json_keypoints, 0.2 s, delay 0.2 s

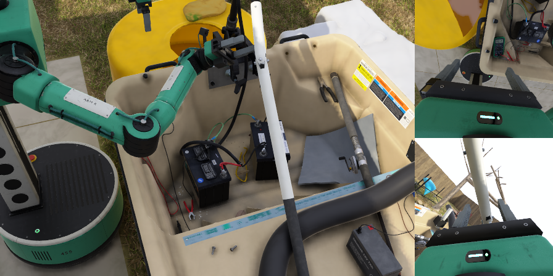R 762 -306 612, 73 -46 50, -63 -19 75, 65. L 501 -9 580, 0 0 -100, 0 -100 0, 110. Camera 290 -1375 1436, 21 65 -73, 95 -31 -1
{"right": {"points": [673.6, -250.9, 551.6, 788.5, -297.8, 579.8, 735.0, -313.5, 643.8]}, "left": {"points": [501.4, -9.6, 700.1, 501.2, -74.4, 580.0, 501.1, 55.6, 580.2]}}

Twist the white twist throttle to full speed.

{"right": {"points": [642.9, -231.4, 530.4, 757.6, -278.6, 558.8, 704.0, -294.2, 622.7]}, "left": {"points": [501.3, -9.2, 699.7, 501.2, -74.2, 579.7, 501.0, 55.8, 579.7]}}
